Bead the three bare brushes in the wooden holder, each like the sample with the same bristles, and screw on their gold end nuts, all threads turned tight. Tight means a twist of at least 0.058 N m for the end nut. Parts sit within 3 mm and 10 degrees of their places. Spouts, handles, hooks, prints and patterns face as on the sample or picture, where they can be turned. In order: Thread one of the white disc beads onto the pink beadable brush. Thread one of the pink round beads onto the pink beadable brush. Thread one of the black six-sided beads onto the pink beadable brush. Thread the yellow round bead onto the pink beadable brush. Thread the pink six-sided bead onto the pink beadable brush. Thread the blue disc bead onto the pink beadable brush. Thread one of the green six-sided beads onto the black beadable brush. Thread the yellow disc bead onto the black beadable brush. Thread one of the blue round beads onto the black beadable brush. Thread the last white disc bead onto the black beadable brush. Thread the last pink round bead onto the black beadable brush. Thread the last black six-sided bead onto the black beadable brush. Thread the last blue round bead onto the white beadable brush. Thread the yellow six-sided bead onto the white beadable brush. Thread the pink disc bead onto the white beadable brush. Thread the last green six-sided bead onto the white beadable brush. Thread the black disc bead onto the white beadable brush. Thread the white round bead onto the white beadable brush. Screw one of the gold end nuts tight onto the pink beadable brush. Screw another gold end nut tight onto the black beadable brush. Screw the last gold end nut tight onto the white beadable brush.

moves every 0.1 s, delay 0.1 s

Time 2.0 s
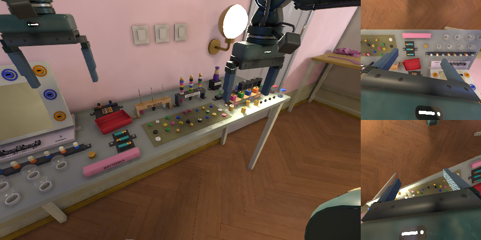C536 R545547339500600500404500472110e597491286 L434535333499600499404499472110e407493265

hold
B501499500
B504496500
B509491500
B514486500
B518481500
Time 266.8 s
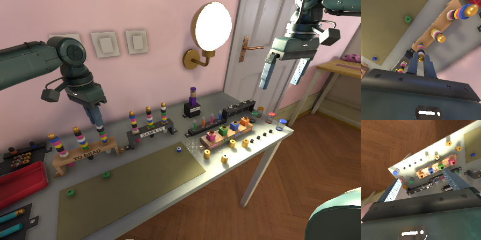C536 R577547357500600500404500472110e605500288 L433575347500600500421500561016e400527280

L500503500500559500500
L499503500500559500500e499502499
L500503500501558501500
L500503501501559501500
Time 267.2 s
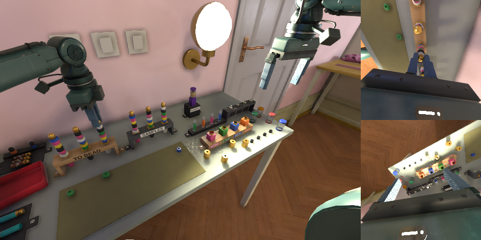C536 R577547357500600500404500472110e605500288 L434575347500600499492501600016e400528280

L500503501500559500500
L500503500500558500500e500501501
L500503500501558500500
L500502500501559500500
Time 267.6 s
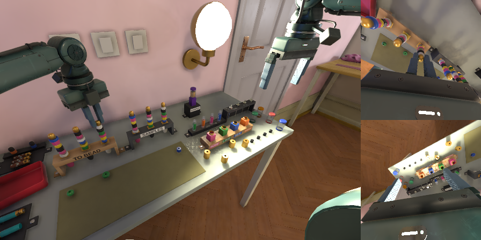C536 R577546357500600500404500472110e605500288 L433575347500600500568500573016e400529280

L500502500500558500500
L500502500500559501500e500502500
L500502500500555501500
L500502500500536500500
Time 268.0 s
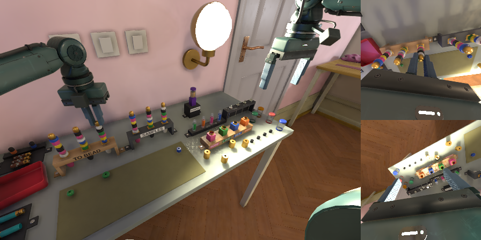C536 R577547357500600500404500472110e605500288 L434575347500600500600500498016e400530280

hold
L499502500500502500500
hold
L499502500500500500510
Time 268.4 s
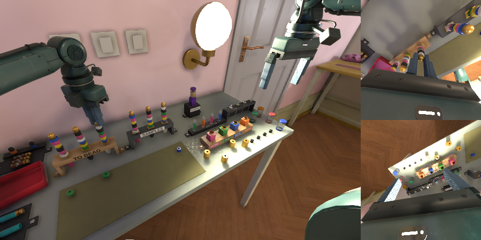C536 R577546357500600500404500472110e605500288 L434575347500600500594500466016e400531280

L499502500500499500507
hold
hold
L501500500500496500500
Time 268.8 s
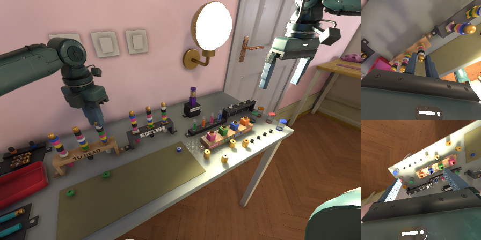C536 R577546357500600500404500472110e605500288 L433576347500600500594500467023e400531280

L500500501500477500500
L500499500500456500500e501496501
L500499500500444500500
L500499500500442500500
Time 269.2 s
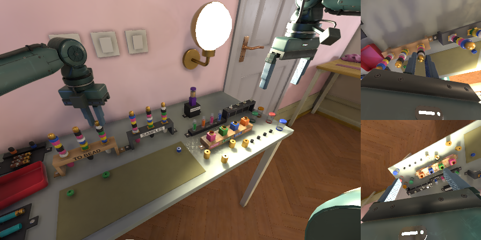C536 R577546357500600500404500472110e605500288 L433576347500600500600500508023e400531280

L500500500500441500500e500496499
L500499500500441500500
L500499500500441499500
L500500500499442499500e501497500
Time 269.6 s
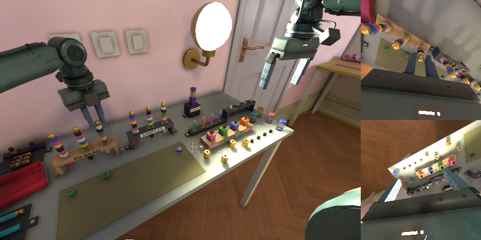C536 R577547357500600500404500472110e605500288 L433576347499600500561500579023e400529280

L500500500499442500500
L501499500500442500500
L500500500500441500500e500497499
L499501500500441499500
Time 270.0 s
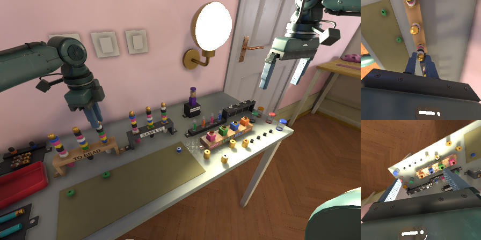C536 R577547357500600500404500472110e605500288 L434575347500600500482500598023e400528280

L500500500500442499500
L500500500499442500500e501495499
L500500500499442500500
L500500500500441500500
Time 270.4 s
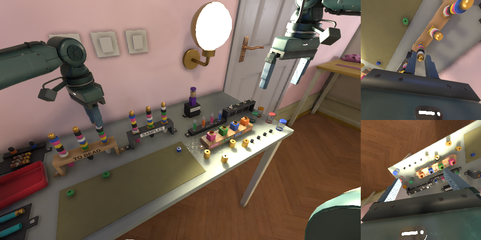C536 R577546357500600500404500472110e605500288 L433576347500600500415500553023e400527280

L501500500500441499500
L500500500500441499500e501494500
L500500500500441499500
L500499500500442500500
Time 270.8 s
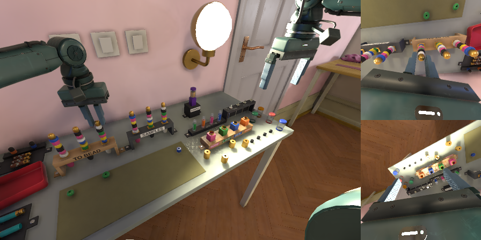C536 R577547357500600500404500472110e605500288 L433576347500600500407500463023e400525279

L500500500499442500500
L500500500499441500500e502495500
L500500500500441499500
L500499500500442500500
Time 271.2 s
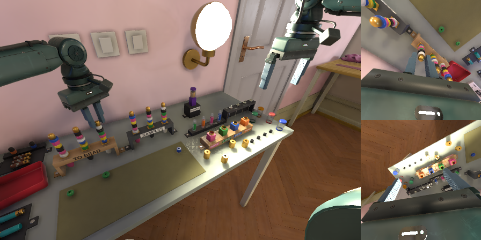C536 R577547357500600500404500472110e605500288 L433576347500600500456500410023e401524279

L500501500500442500500e502495500
L501500500500442500500
L500499500500441499500
L500500500500445499500e502494500
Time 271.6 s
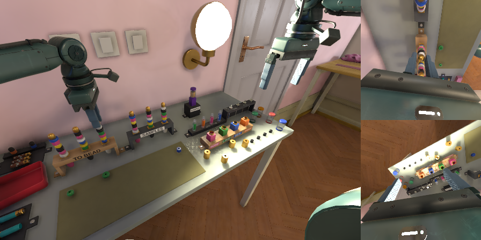C536 R577547357500600500404500472110e605500288 L433576347500600500536500407023e401522279

L500501500500464500500
hold
hold
L499500501500500500500
